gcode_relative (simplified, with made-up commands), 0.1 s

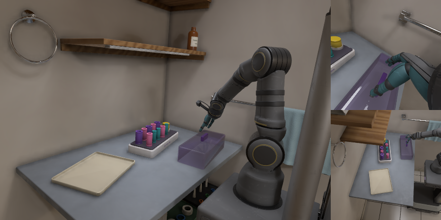R 406 -266 139, 41 5 -91, 13 -99 0, 81, tips 13 -8 104, 18 87 105, 4 87 105. Base. Camera -79 692 466, 60 -77 -23, -78 -62 6

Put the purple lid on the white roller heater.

G91 G1 X-0.5 Y-0.1 Z-0.5 A0.0 B0.1 C0.2 S80.6
